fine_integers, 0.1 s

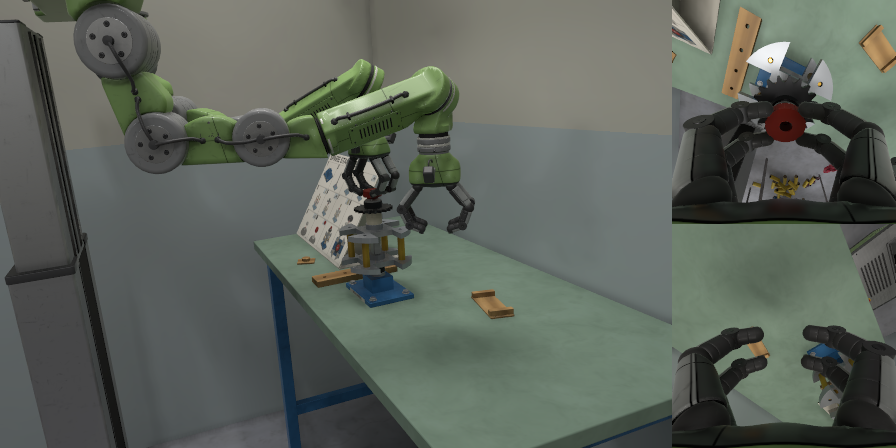R 585 -323 204, 0 0 -100, -82 57 0, 38, tips 18 -27 131, 18 27 131, -18 27 131, -18 -27 131. L 561 -75 235, 0 0 -100, 41 -91 0, 24, tips 19 21 131, 18 -19 131, -18 -18 130, -18 21 131. Base. Camera 96 -1195 485, 31 92 -25, 94 -34 -8
58518,-32342,20404,-14468,27837,25,3797,1817,-2729,13075,1842,2668,13089,-1842,2661,13102,-1842,-2727,13109,56144,-7461,23507,-30726,-6505,-50,2415,1892,2134,13052,1842,-1881,13062,-1842,-1825,13026,-1842,2109,13054,0,0,0

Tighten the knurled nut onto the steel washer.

58551,-32327,20388,-14465,27840,39,3840,1818,-2724,13075,1842,2676,13081,-1842,2668,13094,-1842,-2735,13101,56228,-7463,23501,-31015,-4886,-38,2894,1892,2434,13052,1842,-2181,13062,-1842,-2025,13026,-1842,2309,13054,1,-5,1
